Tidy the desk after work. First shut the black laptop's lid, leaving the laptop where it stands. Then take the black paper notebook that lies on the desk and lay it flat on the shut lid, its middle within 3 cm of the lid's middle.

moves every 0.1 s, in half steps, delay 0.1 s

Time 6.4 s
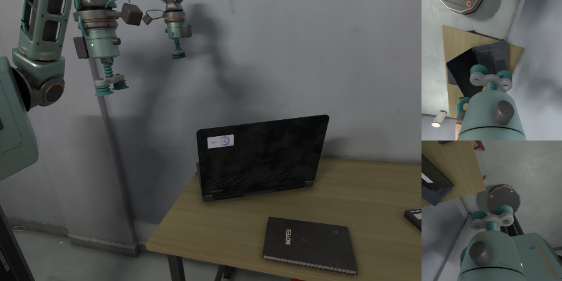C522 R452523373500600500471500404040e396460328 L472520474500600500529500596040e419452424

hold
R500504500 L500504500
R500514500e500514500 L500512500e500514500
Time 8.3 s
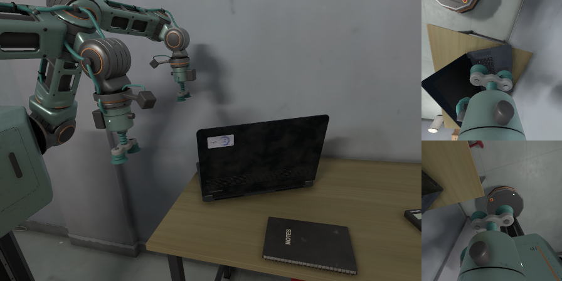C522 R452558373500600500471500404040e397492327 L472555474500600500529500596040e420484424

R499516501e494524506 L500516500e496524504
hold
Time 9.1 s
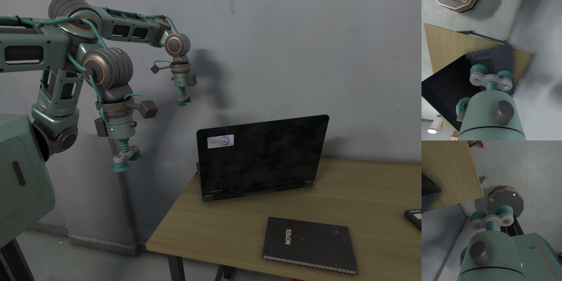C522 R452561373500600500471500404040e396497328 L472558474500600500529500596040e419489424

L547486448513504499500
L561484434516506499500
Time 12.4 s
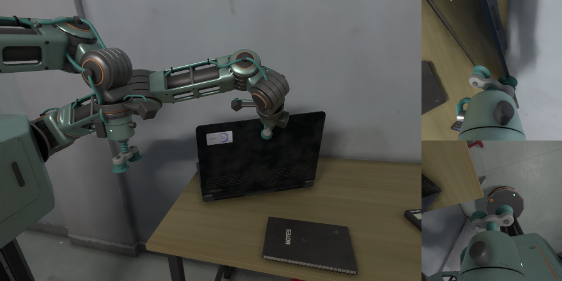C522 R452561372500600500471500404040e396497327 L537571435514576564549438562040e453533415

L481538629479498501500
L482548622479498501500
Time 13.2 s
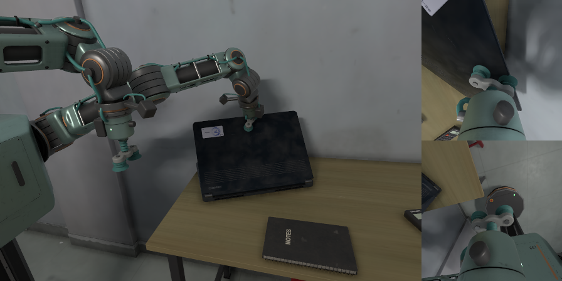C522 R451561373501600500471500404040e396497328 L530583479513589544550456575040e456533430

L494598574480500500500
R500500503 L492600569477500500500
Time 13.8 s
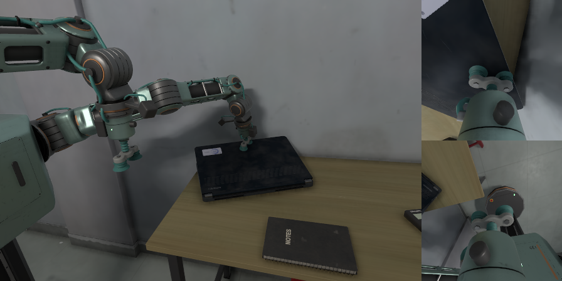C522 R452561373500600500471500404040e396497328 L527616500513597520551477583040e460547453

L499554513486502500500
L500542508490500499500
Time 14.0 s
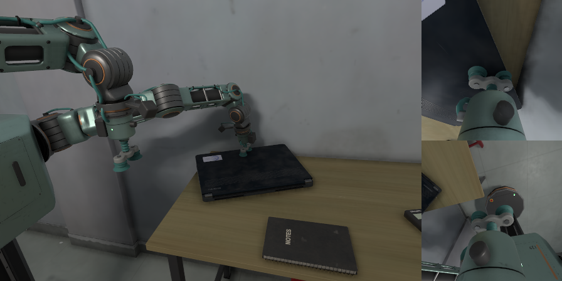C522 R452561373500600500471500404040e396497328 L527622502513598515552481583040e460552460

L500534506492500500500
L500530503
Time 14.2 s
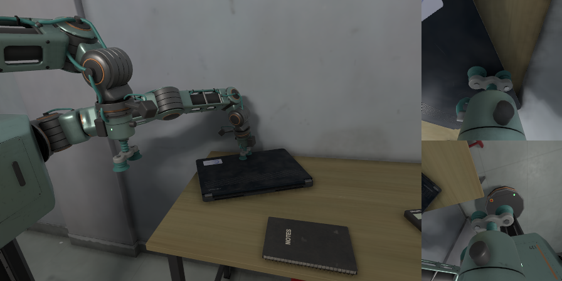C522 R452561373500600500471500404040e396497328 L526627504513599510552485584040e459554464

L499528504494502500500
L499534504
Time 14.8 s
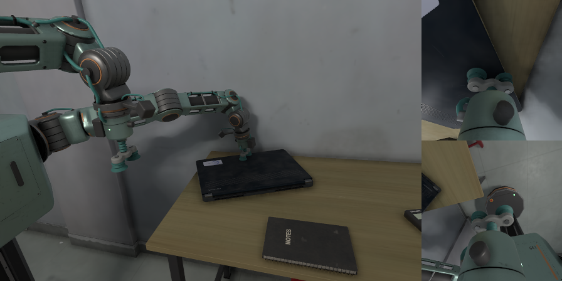C522 R451561372501600500471500404040e396497327 L527629503513599505552489585040e458558470

L499500504
L499466499
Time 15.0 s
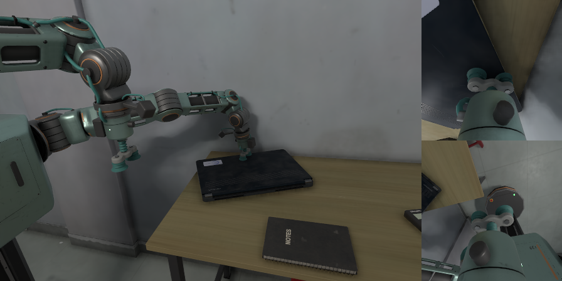C522 R451561372501600500471500404040e396497328 L527629503513599505552489585040e458558470

L504440470
L505428434
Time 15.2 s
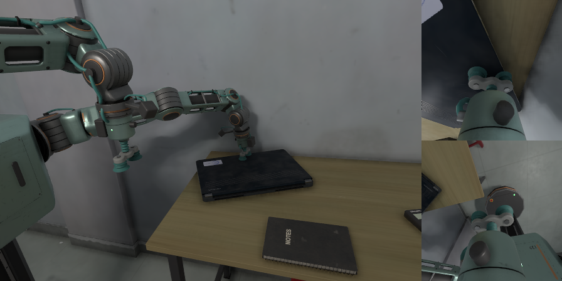C522 R452561373500600500471500404040e396497328 L526628504512599505552490585040e458555469

L503438407501498501500
L505458397500496503500
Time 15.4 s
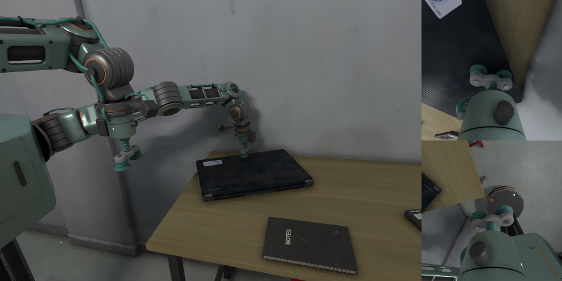C522 R452561374500600499471500404040e396497328 L527620498513599505552489585040e459548462

R501502501 L506476393499494504500
L506486390499492504500
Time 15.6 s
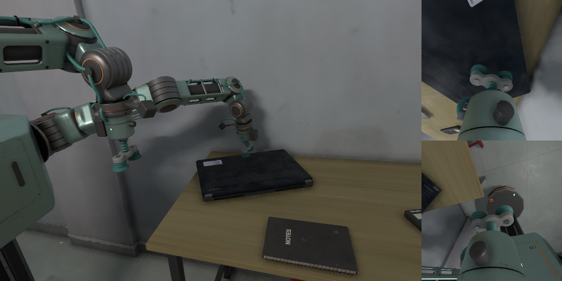C522 R452561373500600500471500404040e396497328 L528615487512599505551490586040e460544453

L505488388499492504500
L505490388499492504500
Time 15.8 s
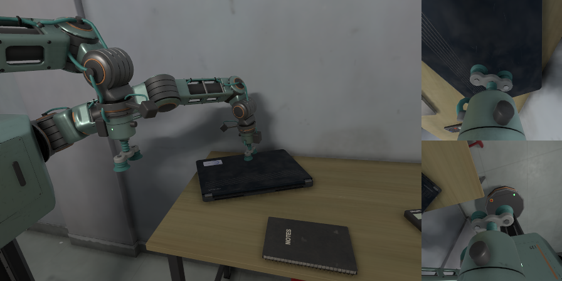C522 R452561373500600500471500404040e396497328 L529613476510599505548491587040e460541444

L505494391497490506500
L506498390497490506500
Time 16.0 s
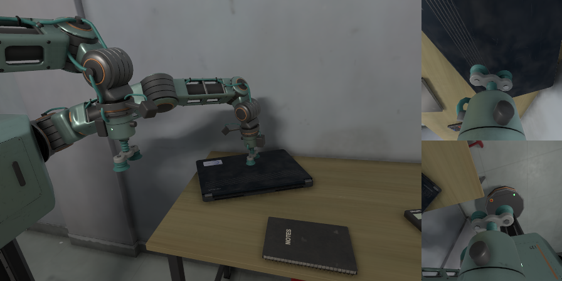C522 R452561373500600500471500404040e396497328 L529612464509599505546492588040e459540438

L506500390496490504500
L504504390497490503500
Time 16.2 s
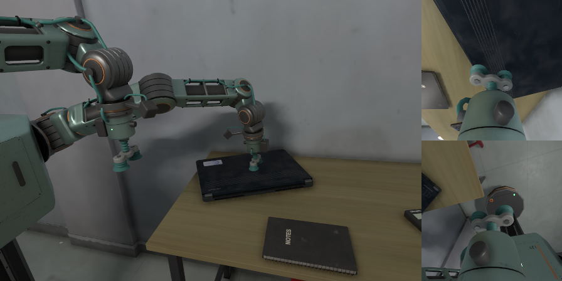C522 R452561373500600500471500404040e396497328 L530612455507600504543493590040e459539434

L504506390499492504500
L505510388497492506500
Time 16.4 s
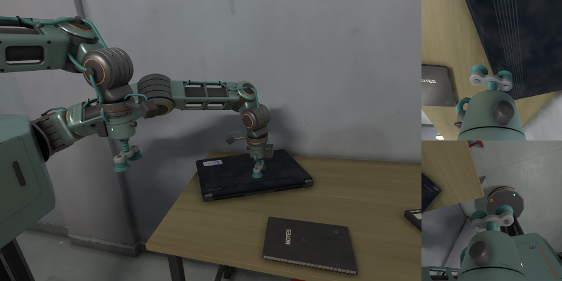C522 R452561373500600500471500404040e396497328 L531612441506600503539495592040e458540430

L508512391496492504500
L506518393497492503500
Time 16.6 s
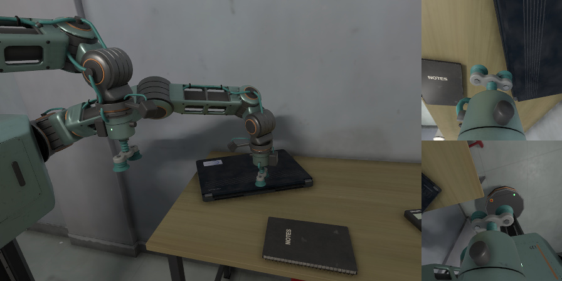C522 R452561373500600500471500404040e396497328 L532613429504600502537496593040e459542428

L506522393497492503500
L505528391497492503500
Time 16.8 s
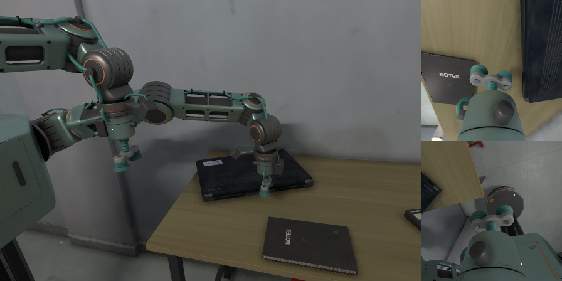C522 R452561373500600500471500404040e396497328 L533615418502600501534498594040e459545426

L505536397e507574476
L506544404499496501500
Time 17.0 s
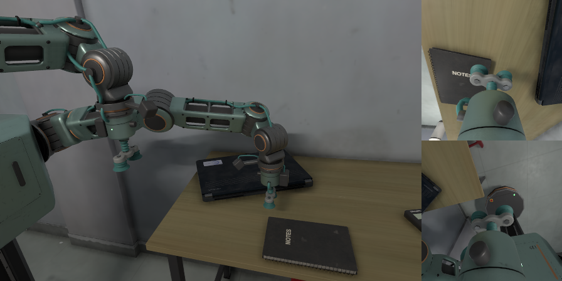C522 R452561373500600500471500404040e396497328 L534617407501600501531499595040e460551424

L505544428
L502540453
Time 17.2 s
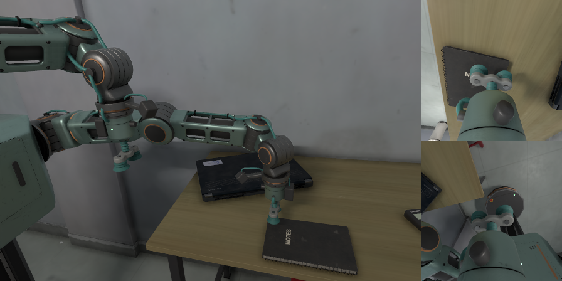C522 R452561373500600500471500404040e396497328 L534620399500600501530499595040e460560421

L502524479
hold
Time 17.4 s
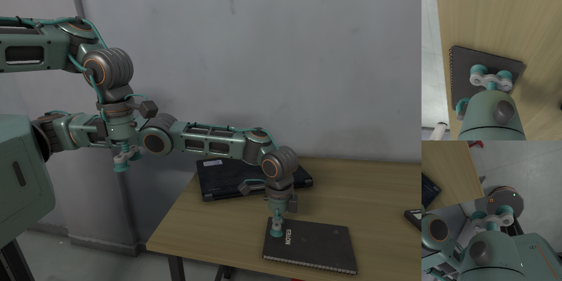C522 R452561373500600500471500404040e396497328 L535626391499600500529500596040e460565419

hold
hold
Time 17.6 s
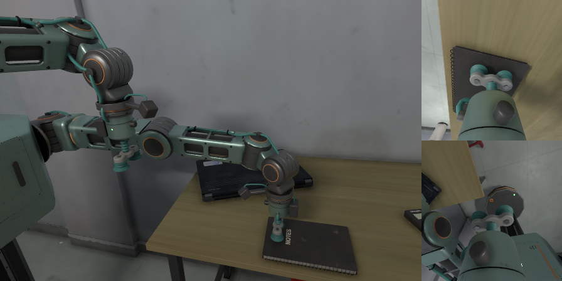C522 R452561373500600500471500404040e396497328 L535627391500600500529500596040e460567418

L500512500500500500460
L500526500
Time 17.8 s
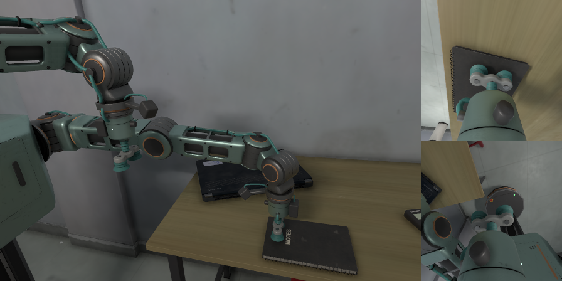C522 R452561373500600500471500404040e396497328 L535627391500600500529500596040e460566418

L500530500
L500524500
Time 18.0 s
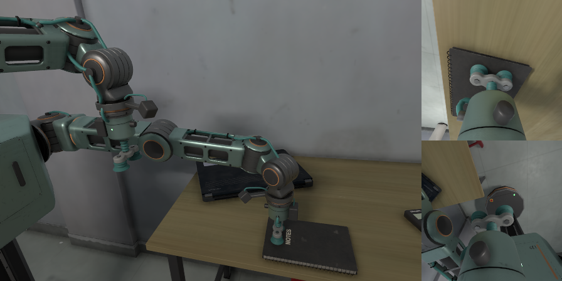C522 R452561373500600500471500404040e396497328 L535630391500600500529500596000e460568418

hold
hold
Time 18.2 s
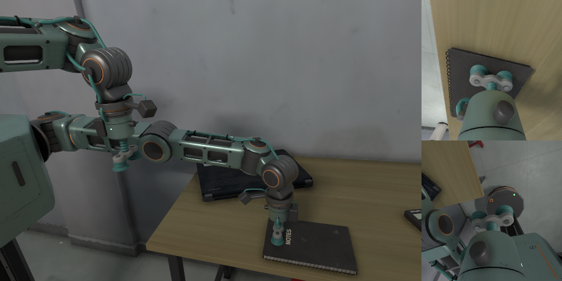C522 R451561373501600500471500404040e396497328 L535630391500600500529500596000e460569418

hold
L500496503
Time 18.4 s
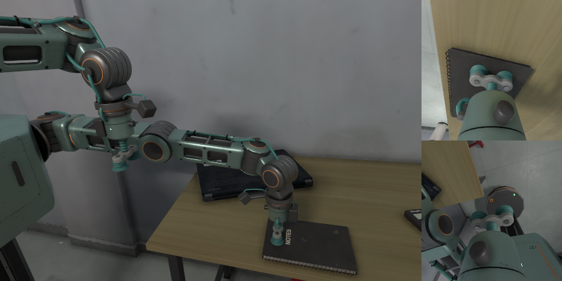C522 R451561373501600500471500404040e396497328 L535630391500600500529500596000e460569418

L499474510e504472507
L493446532e506438517
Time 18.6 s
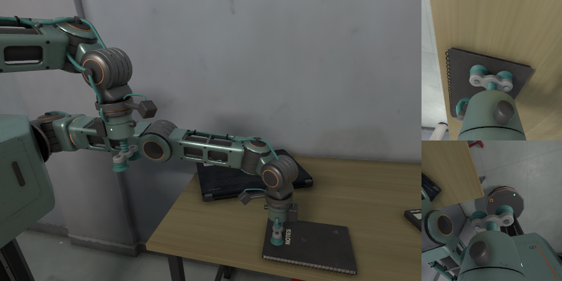C522 R452561373500600500471500404040e396497328 L535630391500600500529500596000e460569418

L483426556500498497500e503408520
L473428580499492499500e494392514
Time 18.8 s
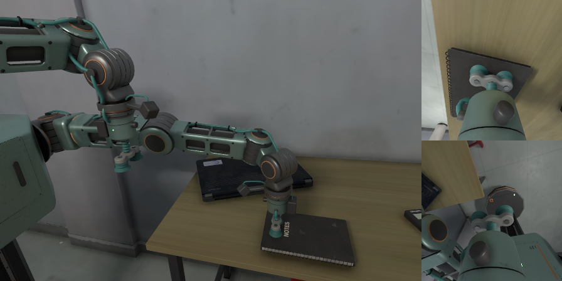C522 R452561373500600500471500404040e396497328 L534624395500600501529499596000e460564420

L468440596499486501500
L468454604499480501500
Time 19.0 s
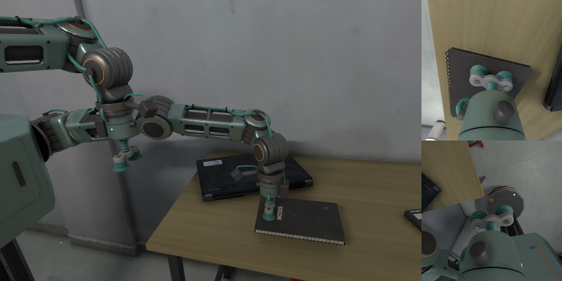C522 R452561373500600500471500404040e396497328 L531618403500600500526500596000e460553421

L467462609500478500500
L465470610500478500500
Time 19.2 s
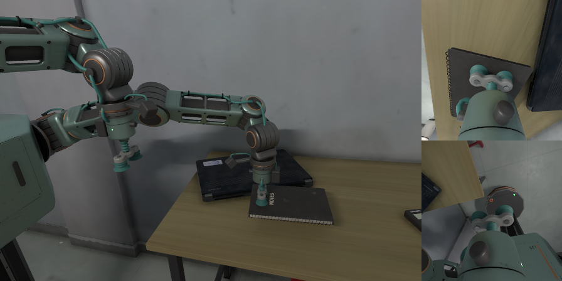C522 R452561373500600500471500404040e396497328 L527614414500600500520500598000e458543420

L465476610501478499500
L467484612501478499500
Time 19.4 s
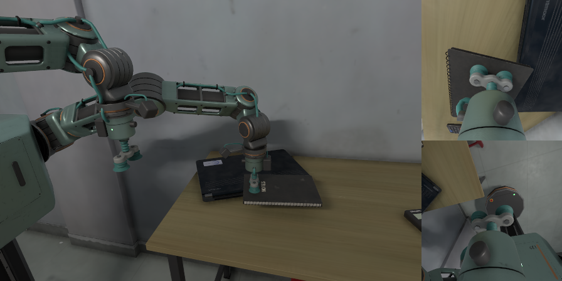C522 R452561373500600500471500404040e396497328 L523612425499600500512500599000e455537419

L467490612500478497500
L467498612499478499500
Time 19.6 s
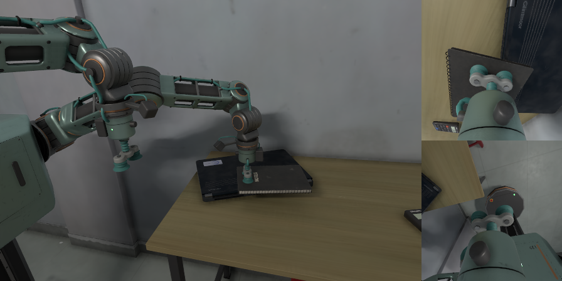C522 R452561373500600500471500404040e396497328 L520610437500600500504500600000e454533419

L467502612500480500500
L465508610501482499500e507500527
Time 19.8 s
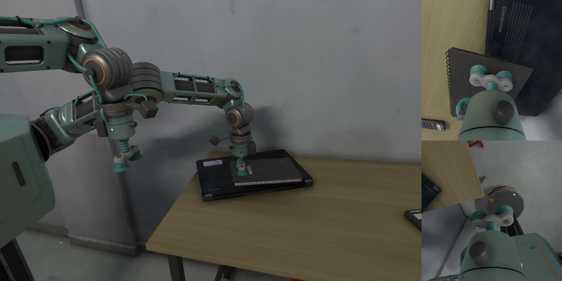C522 R452561373500600500471500404040e396497328 L517610445500600500498500600000e454530421

L467514606501484499500
L473524589501490499500
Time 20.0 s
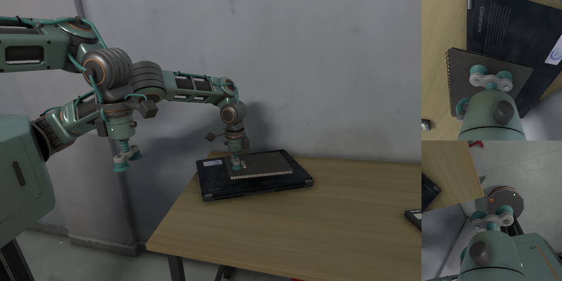C522 R452561373500600500471500404040e396497328 L513611457500600500492500600000e454530425

L478530575501494499500
L486534548
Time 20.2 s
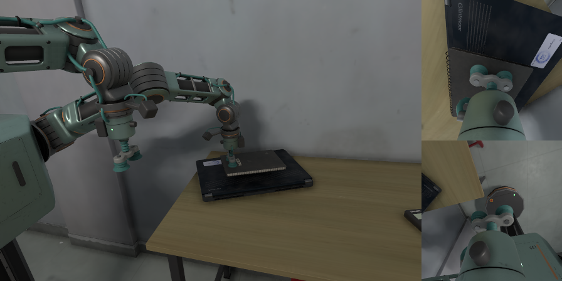C522 R452561373500600500471500404040e396497328 L509615468500600500487500599000e455531428

L493532527
L496528510
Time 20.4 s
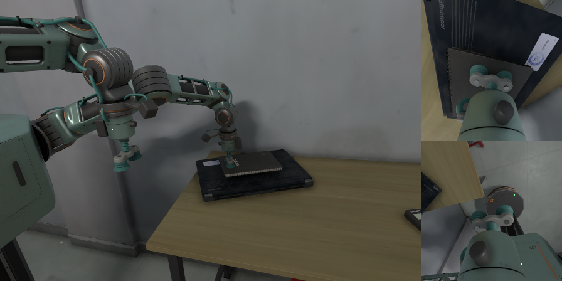C522 R452561373500600500471500404040e396497328 L507619473499600500486500599000e457533431

L497522503
L500518500499500499500
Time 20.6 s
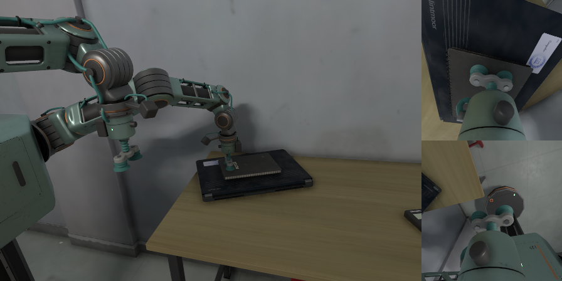C522 R452561373500600500471500404040e396497328 L507622474499600500487500599000e457535431

L500514500
L500508500
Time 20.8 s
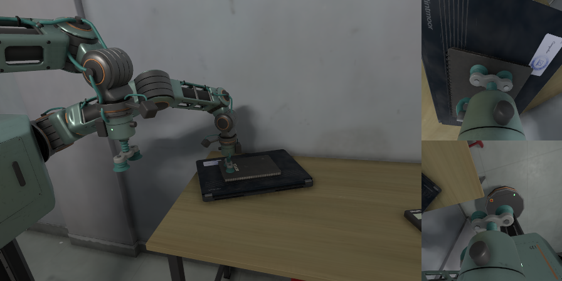C522 R452561373500600500471500404040e396497328 L507623474500600500487500599000e458537432

hold
L500504500
